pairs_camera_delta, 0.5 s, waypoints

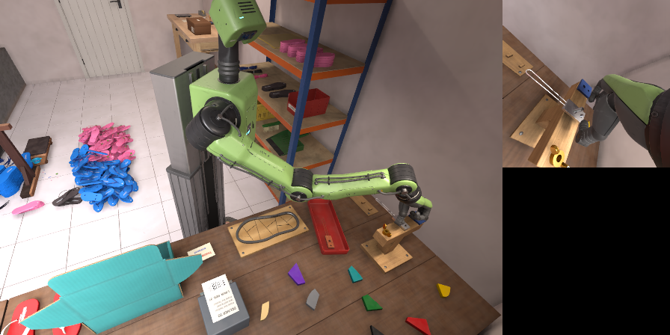R 517 182 803, 5 91 42, 92 -20 33, 27, tips 16 18 107, 16 76 107, 7 44 74, -10 40 66. Base. Camera 831, 4 -75 -66

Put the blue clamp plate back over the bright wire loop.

position x=+58 y=-21 z=+19 rotation rx=-0.8 ry=-2.1 rz=-2.2 grip=+1 thumb thumb_x=+0 thumb_y=+0 thumb_z=+0 index index_x=-1 index_y=+0 index_z=+0 middle middle_x=+0 middle_y=+0 middle_z=+0 ring ring_x=+0 ring_y=+0 ring_z=+0 | base forward=+0 left=+0 turn_left=+0.0
